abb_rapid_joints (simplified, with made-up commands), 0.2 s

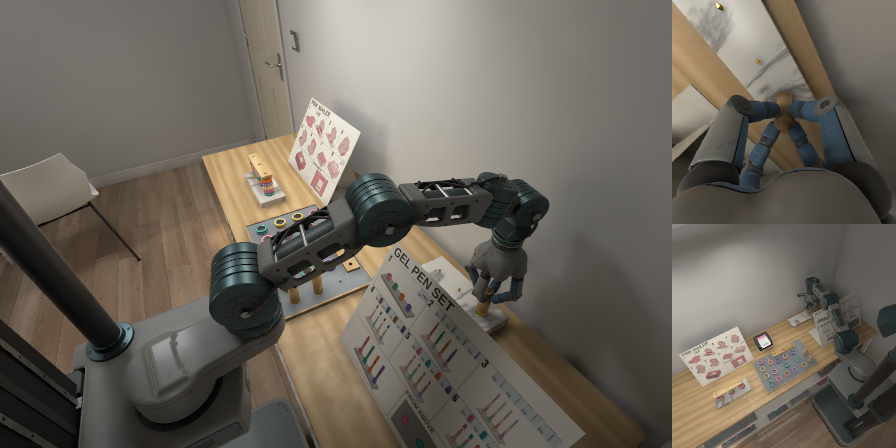R joints -8 20 59 49 1 73 65, 738 -92 108, 0 0 -100, 21 -98 0, 21, tips 0 -21 157, 21 0 158, 0 19 157, -19 0 157. Torso joints 581. Base. Camera 218 -404 757, 31 71 -64, 89 -44 -5
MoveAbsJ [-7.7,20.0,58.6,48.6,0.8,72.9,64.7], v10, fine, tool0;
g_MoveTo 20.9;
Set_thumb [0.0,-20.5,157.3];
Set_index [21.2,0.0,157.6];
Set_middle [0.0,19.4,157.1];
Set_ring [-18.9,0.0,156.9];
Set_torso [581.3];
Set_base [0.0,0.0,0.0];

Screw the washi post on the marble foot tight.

MoveAbsJ [-8.7,21.1,58.4,48.7,0.4,72.6,73.0], v30, fine, tool0;
g_MoveTo 6.1;
Set_thumb [0.0,-2.3,148.1];
Set_index [-6.1,0.0,142.4];
Set_middle [0.0,-6.8,142.2];
Set_ring [5.4,0.0,142.4];
Set_base [0.1,0.0,0.0];
